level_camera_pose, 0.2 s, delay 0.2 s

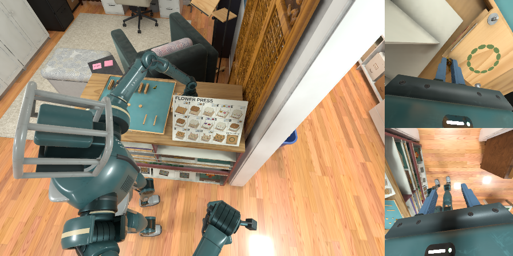R 84 709 57, 0 100 0, 13 0 -99, 58. L -2 1019 788, -1 100 -6, -38 5 92, 13. Base. Camera 1952, 1 85 52, 100 -1 0
R521677264500600500513500401058 L499755447499600494462505592013 B500500500

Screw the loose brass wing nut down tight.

L499755447499600494497506600012
